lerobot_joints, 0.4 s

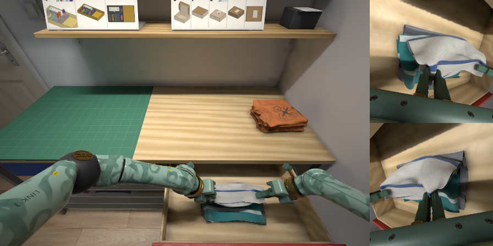R joints 28 58 -53 85 111 -55 15, 415 -305 722, 13 55 -83, 4 -84 -54, 6. L joints 69 5 -114 74 73 -30 86, 417 -107 719, 9 -55 -83, -9 -83 54, 11. Torso joints 329. Base. Head 0 43. Camera 152 0 1371, 73 0 -68, 0 -100 0
{"right_j1.pos": 28.2, "right_j2.pos": 57.6, "right_j3.pos": -53.0, "right_j4.pos": 84.8, "right_j5.pos": 111.2, "right_j6.pos": -55.3, "right_j7.pos": 15.2, "right_grip.pos": 5, "left_j1.pos": 68.7, "left_j2.pos": 5.0, "left_j3.pos": -113.7, "left_j4.pos": 73.6, "left_j5.pos": 73.3, "left_j6.pos": -29.6, "left_j7.pos": 85.5, "left_grip.pos": 10, "t1.pos": 329.5, "forward.pos": 0.0, "left.pos": 0.0, "turn_left.pos": 0.0, "pan.pos": 0.1, "tilt.pos": 43.0}

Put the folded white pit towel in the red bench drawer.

{"right_j1.pos": 26.3, "right_j2.pos": 53.5, "right_j3.pos": -52.0, "right_j4.pos": 75.8, "right_j5.pos": 119.2, "right_j6.pos": -59.9, "right_j7.pos": 7.0, "right_grip.pos": 5, "left_j1.pos": 64.1, "left_j2.pos": 4.9, "left_j3.pos": -114.3, "left_j4.pos": 68.8, "left_j5.pos": 82.6, "left_j6.pos": -22.9, "left_j7.pos": 72.5, "left_grip.pos": 7, "t1.pos": 329.5, "forward.pos": 0.0, "left.pos": 0.0, "turn_left.pos": 0.0, "pan.pos": 0.1, "tilt.pos": 43.0}
